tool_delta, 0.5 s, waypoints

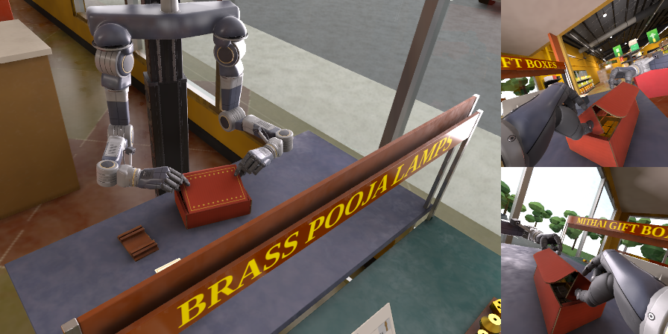R -170 858 1018, 74 65 17, 67 -70 -27, 18, tips 14 24 125, 15 71 126, 6 44 73, -10 40 65, -21 40 59. L 17 857 1096, -63 63 -45, 23 71 67, 13, tips 14 -27 124, 16 -66 124, 6 -44 68, -9 -41 61, -22 -40 55. Base. Camera 963, 4 60 80, 100 -7 0

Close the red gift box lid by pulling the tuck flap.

R498499493525507513506t501495500i500502500m500500502r500500500l500499501 L491494494488507505506t500505500i500496500m500500501r500501501l500501500 B500500500
